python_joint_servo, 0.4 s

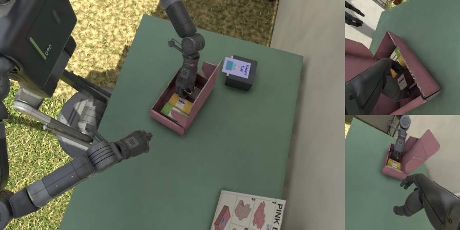R joints 40 63 -52 120 72 -56 -8, 385 -197 170, 0 0 -100, 57 82 0, 60, tips 15 9 125, 24 84 126, 6 84 125, -10 41 66, -21 39 60. L joints 60 37 -87 76 99 -45 -86, 493 136 32, 32 2 -95, 26 96 11, 47, tips 15 -15 124, 24 -76 125, 6 -77 125, -10 -42 59, -22 -40 53. Torso joints 378. Base. Camera 544 -383 1153, -7 32 -94, 96 29 3
right.servo_j([0.691, 1.097, -0.910, 2.089, 1.257, -0.969, -0.133])
right.gripper.move(0.060)
right.move_thumb(0.015, 0.009, 0.125)
right.move_index(0.024, 0.084, 0.126)
right.move_middle(0.006, 0.084, 0.125)
right.move_ring(-0.010, 0.041, 0.066)
right.move_little(-0.021, 0.039, 0.060)
left.servo_j([1.045, 0.643, -1.510, 1.329, 1.721, -0.791, -1.500])
left.gripper.move(0.047)
left.move_thumb(0.015, -0.015, 0.124)
left.move_index(0.024, -0.076, 0.125)
left.move_middle(0.006, -0.077, 0.125)
left.move_ring(-0.010, -0.042, 0.059)
left.move_little(-0.022, -0.040, 0.053)
torso.move(0.378)
base.move(0.000, 0.000, 0.000)

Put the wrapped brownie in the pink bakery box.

right.servo_j([0.691, 1.097, -0.910, 2.088, 1.258, -0.969, -0.134])
right.gripper.move(0.061)
right.move_middle(0.006, 0.085, 0.125)
right.move_ring(-0.010, 0.040, 0.065)
left.servo_j([1.027, 0.632, -1.503, 1.304, 1.727, -0.785, -1.524])
left.gripper.move(0.032)
left.move_thumb(0.015, -0.020, 0.123)
left.move_index(0.024, -0.074, 0.125)
left.move_middle(0.006, -0.076, 0.125)
left.move_ring(-0.010, -0.042, 0.058)
left.move_little(-0.021, -0.040, 0.054)
